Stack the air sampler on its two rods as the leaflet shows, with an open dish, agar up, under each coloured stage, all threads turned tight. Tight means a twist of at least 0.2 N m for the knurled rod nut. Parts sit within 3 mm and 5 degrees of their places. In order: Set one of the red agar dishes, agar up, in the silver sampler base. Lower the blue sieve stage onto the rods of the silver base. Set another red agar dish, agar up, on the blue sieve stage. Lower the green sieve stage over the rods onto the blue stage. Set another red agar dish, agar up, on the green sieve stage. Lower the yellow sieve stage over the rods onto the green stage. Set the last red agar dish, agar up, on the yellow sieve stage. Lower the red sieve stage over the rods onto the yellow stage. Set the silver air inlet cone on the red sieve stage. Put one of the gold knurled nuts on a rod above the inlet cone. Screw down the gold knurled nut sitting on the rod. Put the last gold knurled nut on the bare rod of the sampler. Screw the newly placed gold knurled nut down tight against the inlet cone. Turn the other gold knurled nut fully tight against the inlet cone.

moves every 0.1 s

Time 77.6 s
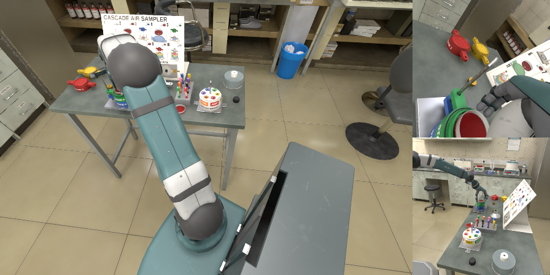C552 R404633423500600500447500585065t516506624i521585626m504586625e468553330 E440552

Ri500501500
hold
Rt500501500
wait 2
R500489500
R501478499
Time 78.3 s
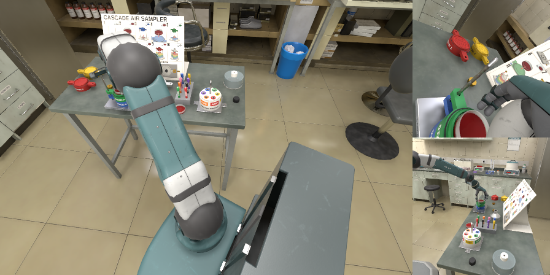C552 R404632423500600500447500585065t515507624i521586626m504587625e468553329 E440552

R504471494
R507472489t500494500i500506500m500506500
R512479481t500484499i500514500m500517500
R516488474
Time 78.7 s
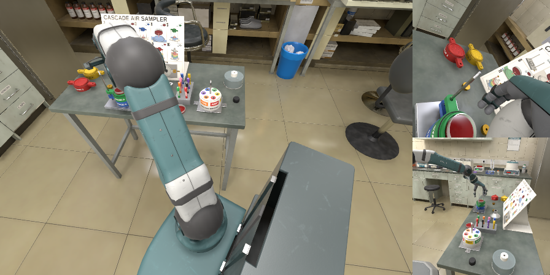C552 R407621419500600500447500585077t515501625i521593626m504594626e471547324 E440552

R513496470500499500500
R505500470500498500500t500496500i500504500
R490503475500496500500
R476504481500494499500i500502500
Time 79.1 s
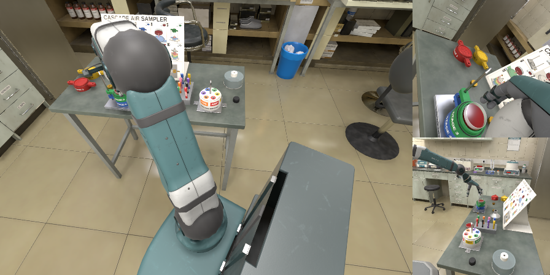C552 R409620407500600501444499583096t515490624i521602625m504603625e475541315 E440552

R463505483499492499500
R454505481499491500500
R450506478500491500500
R449506476500491501500
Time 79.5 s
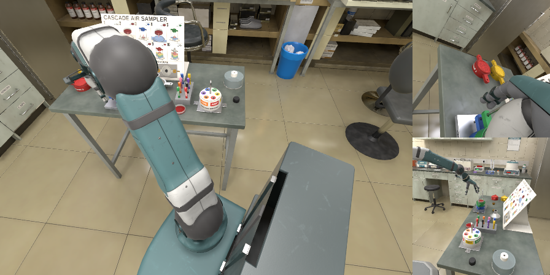C552 R392623400501600500434500575096t515490624i521602625m504604625e469544316 E440552

R449506474500491501500
R450506472500491500500
R452506470500491500500
R453506468500491500500
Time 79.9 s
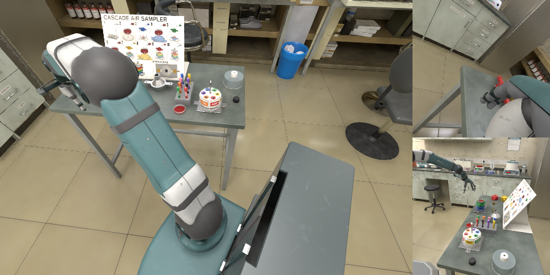C552 R372625389501600500425501566096t515490624i521602625m504604625e459549316 E440552

R454505467500491501500
R455505465500491501500
R457505464500491501500
R458506462500491500500
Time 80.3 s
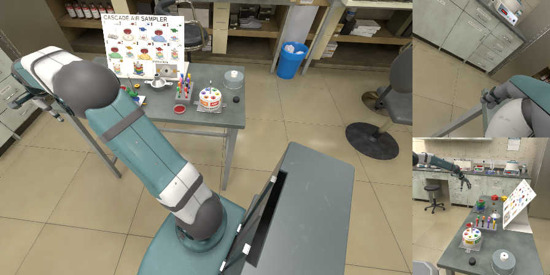C552 R354627375500600500417500556096t515490624i521602625m504604625e451553314 E440552

R459506461500491500500
R460505460500491501500
R462505458500492501500
R464505457500492500500
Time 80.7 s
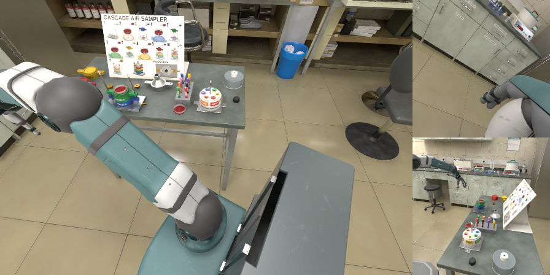C552 R337630359500600500411500545096t515490624i521602625m504604625e442559310 E440552

R465506456500492500500
R466505455500492500500
R468505453500492501500
R469505452500492501500
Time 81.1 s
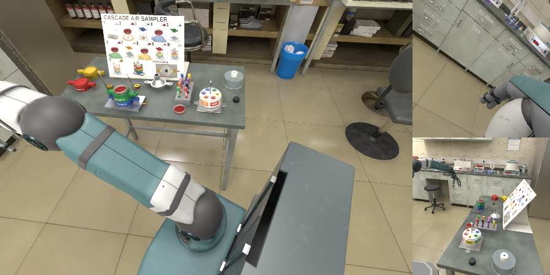C552 R323632341500600500406500534096t515490624i521602625m504604625e434565305 E440552

R471505452500492500500
R472505452500492500500
R475505452500492501500
R478504454500493501500
